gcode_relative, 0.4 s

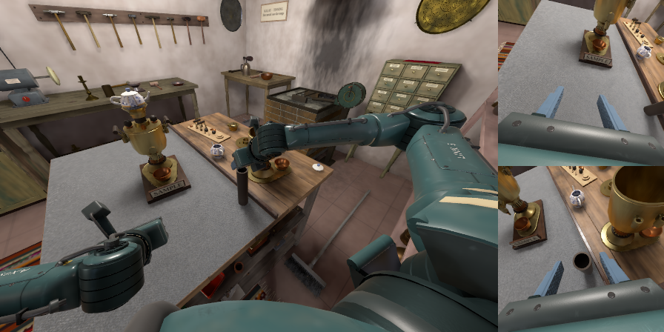R 509 -225 215, 67 1 -74, 2 -100 0, 68. L 422 92 181, 79 6 -61, 8 -100 1, 63. Base. Head -27 38. Camera 106 -39 550, 70 -36 -62, -45 -89 0

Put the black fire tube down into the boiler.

T1 G91 G1 X5.0 Y1.0 Z-4.5
